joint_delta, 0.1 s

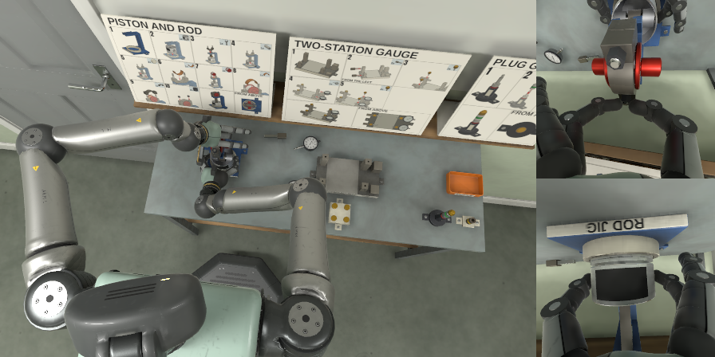R joints 64 5 -121 88 -5 -82 36, 561 59 57, 87 0 -50, 0 100 0, 77, tips 0 -52 145, 23 78 145, 0 43 145, -23 77 145. L joints 87 31 -96 106 -64 -28 59, 600 55 216, 47 -18 -86, 20 97 -9, 7, tips 0 13 129, 23 -101 130, 0 -12 131, -23 -100 132. Torso joints 848. Base. Camera 156 -157 1307, 27 3 -96, 12 -99 0

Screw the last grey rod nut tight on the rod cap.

R500500500500500500500485t500515500i500501500m500480496r500501500 L500500500499502501496493t500485490i500506505m500523483r500507505 B500500500
